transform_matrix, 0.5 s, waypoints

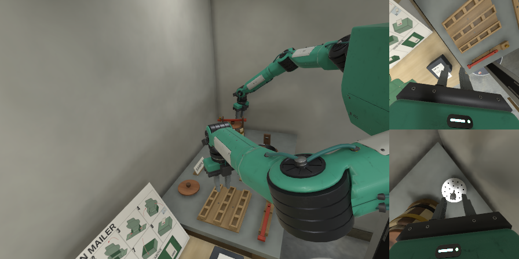R 376 -893 132, 11 -17 -98, -82 -57 1, 39. L 569 -31 251, 1 1 -100, -94 -34 -1, 26. Base. Camera 593 553 770, 8 -90 -44, -99 -3 -11
right matrix: 0.562 -0.819 0.113 0.376 -0.801 -0.573 -0.172 -0.893 0.206 0.006 -0.979 0.132; gripper: 0.039
left matrix: 0.340 -0.940 0.005 0.569 -0.940 -0.340 0.006 -0.031 -0.004 -0.007 -1.000 0.251; gripper: 0.026
base: 0.000 0.000 0.000

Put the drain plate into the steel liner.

right matrix: 0.560 -0.819 0.123 0.378 -0.800 -0.574 -0.173 -0.893 0.213 -0.002 -0.977 0.104
left matrix: 0.338 -0.941 0.002 0.569 -0.941 -0.338 0.004 -0.032 -0.003 -0.003 -1.000 0.251; gripper: 0.025
